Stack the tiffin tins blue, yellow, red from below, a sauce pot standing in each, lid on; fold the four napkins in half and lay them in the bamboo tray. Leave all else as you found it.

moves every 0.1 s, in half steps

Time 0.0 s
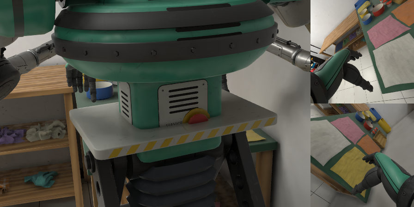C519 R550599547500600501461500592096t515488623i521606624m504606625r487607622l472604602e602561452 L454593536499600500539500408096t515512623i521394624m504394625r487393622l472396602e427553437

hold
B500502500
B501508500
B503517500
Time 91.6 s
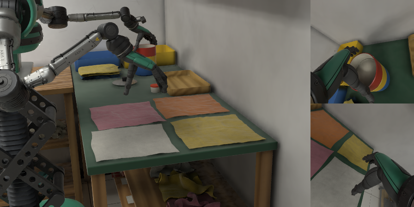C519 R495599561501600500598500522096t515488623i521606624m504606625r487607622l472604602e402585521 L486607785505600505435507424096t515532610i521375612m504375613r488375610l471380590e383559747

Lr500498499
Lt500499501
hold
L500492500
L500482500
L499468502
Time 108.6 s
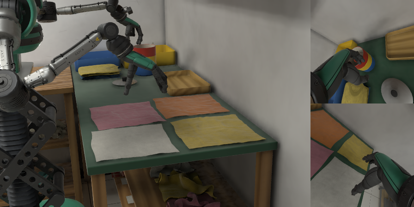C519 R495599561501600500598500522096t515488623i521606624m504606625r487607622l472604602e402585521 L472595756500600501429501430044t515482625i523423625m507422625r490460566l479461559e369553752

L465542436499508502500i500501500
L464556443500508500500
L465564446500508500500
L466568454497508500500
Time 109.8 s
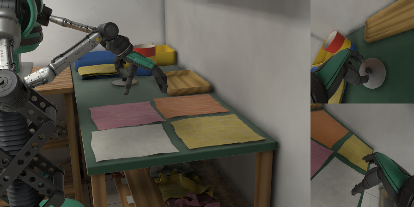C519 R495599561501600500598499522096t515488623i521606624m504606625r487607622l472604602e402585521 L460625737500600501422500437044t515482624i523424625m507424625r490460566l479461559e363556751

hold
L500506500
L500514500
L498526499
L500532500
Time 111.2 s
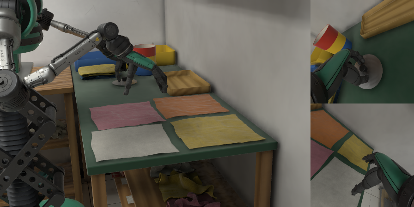C519 R495599561501600500598499522096t515488623i521606624m504606625r487607622l472604602e402585521 L460634737500600500422500437044t515482624i523424625m507424625r490460566l479461559e364560750

L500500500t500489500i500511500m500511500
Lt500488500i500511500m500511500
Lt500489500i500511500m500512500
Lt500499500i500501500m500501500
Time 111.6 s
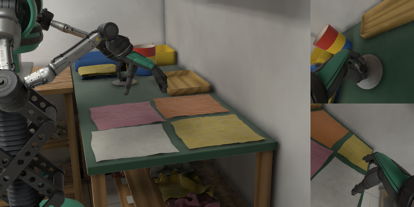C519 R495599561501600500598500522096t515488623i521606624m504606625r487607622l472604602e402585521 L460634737500600500422500437020t515471625i523436625m507435625r490460566l479461559e364560750

Lt501493498i500503499m500503499r500500499l500499499
Lt501486495i499505498m499505497r500500497l501500497
Lt502481493i499509497m499509496l501499497
Lt501484495r500500497
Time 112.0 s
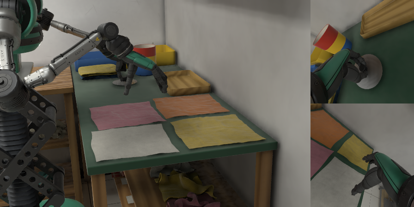C519 R495599561501600500598500522096t515488623i521606624m504606625r487607622l472604602e402585521 L460634737500600500422500437016t516468623i524437625m506436625r490460563l479461557e364560750

Lt501484495i499510497m500510497r500500497l501499498
Lm500509497l500500498
Li498509498r500500497l500500498
Li498508498l500500498
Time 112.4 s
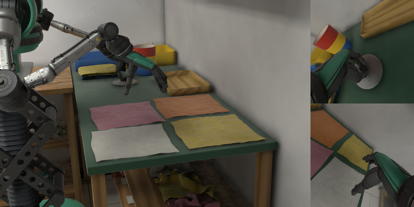C519 R495599561501600500598500522096t515488623i521606624m504606625r487607622l472604602e402585521 L460634737500600500422500437016t515468624i524438625m506437625r490460560l479460555e364560750

Lr500499497l500499498
hold
L500490500
L500476500r500499498l500499498
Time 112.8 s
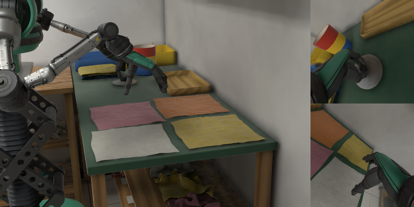C519 R495599561501600500598500522096t515488623i521606624m504606625r487607622l472604602e402585521 L460634737500600500422500437016t515468624i523438625m506437625r490459558l478459553e364560750

L499454502
L500436503
L501424506r499499499
L504422508500498500500
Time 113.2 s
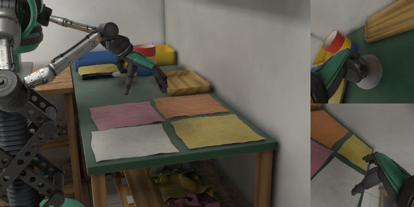C519 R495599561501600500598500522096t515488623i521606624m504606625r487607622l472604602e402585521 L460622738500600500422500437016t515468624i523438625m506437625r490458556l478458551e362555752

L505422511
L506422512498498499500
L505422511498496499500
L505422511
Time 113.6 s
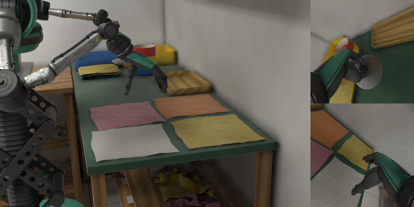C519 R495599561501600500598500522096t515488623i521606624m504606625r487607622l472604602e402585521 L461606740500600499424500435016t515468624i523438625m506437625r489458556l478458551e361549753

L507428517500498500500
L514440529500496500500
L522456542500494500500
L528468557500492500500e523504499
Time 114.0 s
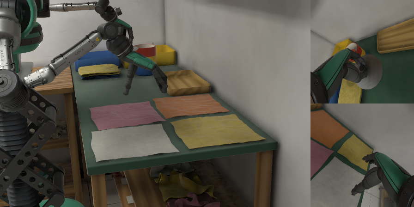C519 R495599561501600500598499522096t515488623i521606624m504606625r487607622l472604602e402585521 L464594746501600500426500433016t515468624i523438625m506437625r489458556l478458551e363548753

L533478565500492500500e526506499
L535482569500492500500t500484495r500499500
L533486568500494500500
L533492568500494500500
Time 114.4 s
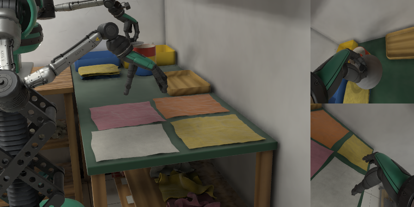C519 R495599561501600500598499522096t515488623i521606624m504606625r487607622l472604602e402585521 L471590760500600499429499429016t515468624i523438625m506437625r490457556l478458551e369550753

L535498569500494500500
L535500569503494500500
L535498569503494500500
L535498569501494498500
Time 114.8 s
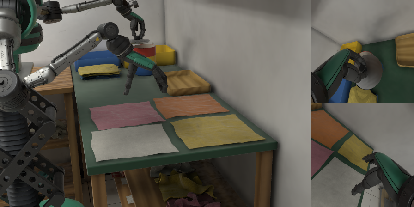C519 R495599561501600500598499522096t515488623i521606624m504606625r487607622l472604602e402585521 L478590774499600499432499426016t515468624i523438625m506437625r490457556l478458551e377553751

L532502562
L524508549501496498500
L515514530
L507518515
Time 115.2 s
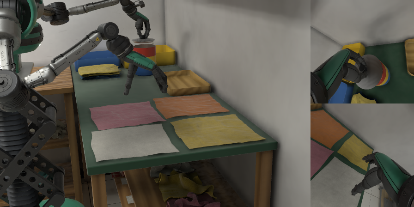C519 R495599561501600500598500522096t515488623i521606624m504606625r487607622l472604602e402585521 L483591784500600499434499424016t515468624i523438625m506437625r490457556l478458551e385555748

L502516504
L500510500
L500502500
hold
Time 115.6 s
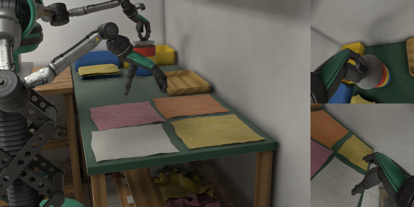C519 R495599561501600500598500522096t515488623i521606624m504606625r487607622l472604602e402585521 L484594785500600499434500424016t515468624i523438625m506437625r490457556l478458551e385556748

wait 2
L501502498
L501506498
L500508497
L498506499
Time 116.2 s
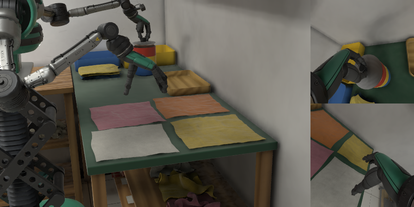C519 R495599561501600500598500522096t515488623i521606624m504606625r487607622l472604602e402585521 L484595785500600499434500424016t515468624i523438625m506437625r490457556l478458551e385556748

L500504500
L500506500
L500506500
L500506500
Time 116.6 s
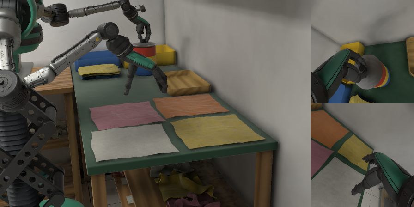C519 R495599561501600500598500522096t515488623i521606624m504606625r487607622l472604602e402585521 L484596785500600499434500424016t515468624i523438625m506437625r490457556l478458551e385556748

L500506500
L498506499
L498506499
L500504500
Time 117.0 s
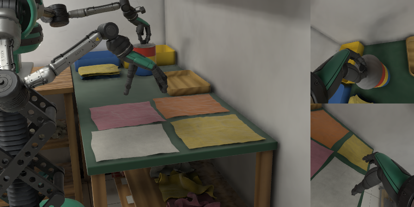C519 R495599561501600500598500522096t515488623i521606624m504606625r487607622l472604602e402585521 L484598785500600499434500424016t515468624i523438625m506437625r490457556l478458551e384557748

L500506500
L500506500
L500506500
L500506500
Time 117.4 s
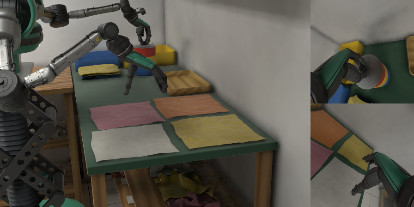C519 R495599561501600500598500522096t515488623i521606624m504606625r487607622l472604602e402585521 L484599785500600499434500424016t515468624i523438625m506437625r490457556l478458551e385557747

L500506500
L498508499
hold
L499500502
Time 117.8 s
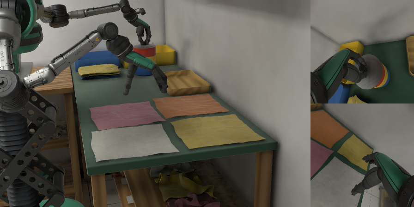C519 R495599561501600500598499522096t515488623i521606624m504606625r487607622l472604602e402585521 L484599785501600500434500424016t515468624i523438625m506437625r490457556l478458551e384557747

hold
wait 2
Li499509497
hold
hold
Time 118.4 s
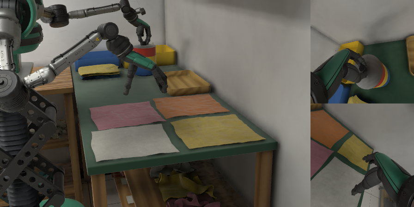C519 R495599561501600500598499522096t515488623i521606624m504606625r487607622l472604602e402585521 L484599785500600499434500424016t515468624i524438625m506437625r490457556l478458551e384557747

L500502500
L500504500
L500506500
L500508500
L500510500
L500512500
L499514502
L497516500
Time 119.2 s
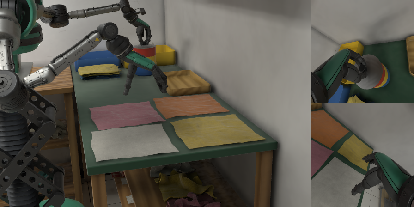C519 R495599561501600500598499522096t515488623i521606624m504606625r487607622l472604602e402585521 L484599785501600500434500424016t514468624i524438625m506437625r490457556l478458551e385558747

hold
hold
L500502503500500500500
hold
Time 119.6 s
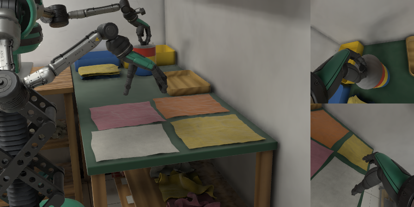C519 R495599561501600500598500522096t515488623i521606624m504606625r487607622l472604602e402585521 L484599785501600499434500425016t514468624i524438625m506437625r490457556l478458551e384558747

hold
L500502500
hold
L500500500
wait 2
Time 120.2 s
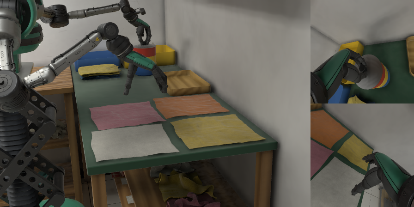C519 R495599561501600500598499522096t515488623i521606624m504606625r487607622l472604602e402585521 L484599785501600500434500424016t514468624i524438625m506437625r490457556l478458551e384557747

hold
hold
L500498500
Lt502484495
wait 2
L500500500t501490497i499506498m500506498
Lt500498500i500501500m500501500
Lt500501500i500499500m500499500
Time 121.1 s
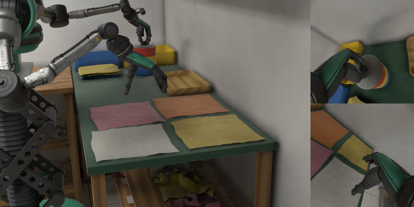C519 R495599561501600500598499522096t515488623i521606624m504606625r487607622l472604602e402585521 L484599785501600500434501424017t515469624i524438625m506436625r490457556l478458551e384557747

Lt500501500i500498500m500498500
Lt500501500i500498500m500498500
Lt500502500i500497500m500497500
Lt500507500i500493500m500493500r500501502l500501501
Lt500511500i500490500m500488500r500500504l501503503
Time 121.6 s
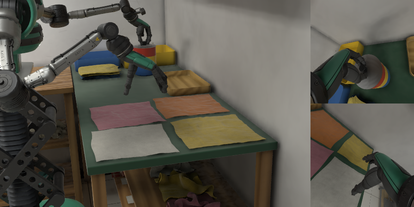C519 R495599561501600500598500522096t515488623i521606624m504606625r487607622l472604602e402585521 L484599785501600500434500424025t514473624i524433625m506432625r490457556l478459551e384557747

Lt500509500m500489500r500501504l501502505
Lm500496500r501503504
Lm500501500r500502504l500500502
Lt501500500r500501505l500500502
